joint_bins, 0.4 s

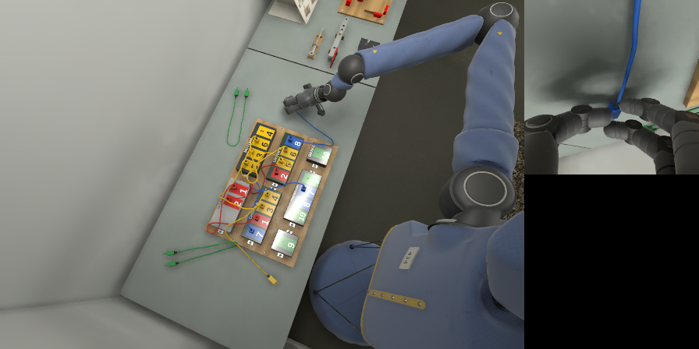R joints 78 89 -90 128 -51 -35 56, 654 -553 872, 62 -11 -78, 42 89 20, 0, tips 0 -11 157, 15 19 163, -15 1 156. Torso joints 640. Base. Camera 443 117 2005, 17 -28 -95, -92 -39 -5

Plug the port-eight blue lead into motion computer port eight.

134 129 137 131 112 134 137 0 128 126 129 128 130 129 128 130 128 128 128 128 128
